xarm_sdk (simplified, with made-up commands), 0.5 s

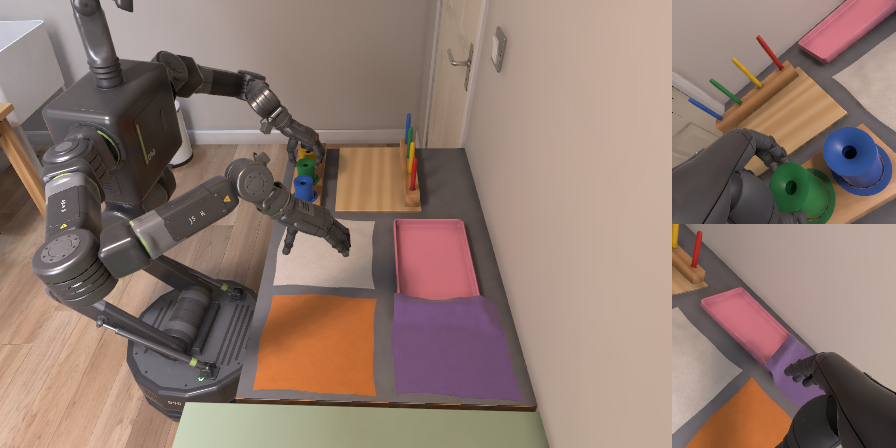R 531 -262 212, 0 0 -100, 97 26 0, 96, tips 15 -12 123, 21 106 124, 4 106 125, -13 107 122, -28 104 102. L 410 210 87, 0 -1 -100, -99 -10 1, 47, tips 15 -14 124, 24 -77 125, 6 -76 125, -10 -42 56, -22 -42 51. Base. Camera 696 -934 891, -13 73 -67, 99 14 -4
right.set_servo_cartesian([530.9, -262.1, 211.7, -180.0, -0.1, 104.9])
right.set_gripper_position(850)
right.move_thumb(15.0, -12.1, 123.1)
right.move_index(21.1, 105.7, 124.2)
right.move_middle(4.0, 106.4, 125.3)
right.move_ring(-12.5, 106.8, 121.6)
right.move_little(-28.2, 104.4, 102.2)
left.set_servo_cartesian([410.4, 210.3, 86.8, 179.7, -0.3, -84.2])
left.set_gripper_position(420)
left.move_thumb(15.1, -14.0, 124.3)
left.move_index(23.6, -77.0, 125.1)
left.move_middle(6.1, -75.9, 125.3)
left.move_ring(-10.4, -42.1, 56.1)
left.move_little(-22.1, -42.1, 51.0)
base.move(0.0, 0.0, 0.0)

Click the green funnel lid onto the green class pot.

right.set_servo_cartesian([530.7, -262.1, 211.6, -180.0, -0.1, 104.9])
right.move_thumb(14.9, -12.0, 123.1)
right.move_index(21.1, 105.6, 124.3)
right.move_middle(3.9, 106.3, 125.3)
right.move_ring(-12.6, 106.7, 121.6)
right.move_little(-28.2, 104.3, 102.2)
left.set_servo_cartesian([410.6, 211.1, 81.0, 179.7, -0.3, -84.2])
left.set_gripper_position(289)
left.move_thumb(17.1, -41.0, 119.3)
left.move_index(22.6, -64.0, 123.1)
left.move_middle(6.1, -63.9, 122.3)
left.move_ring(-10.4, -43.1, 56.1)
left.move_little(-21.4, -41.3, 50.6)
base.move(0.0, -0.2, 0.0)
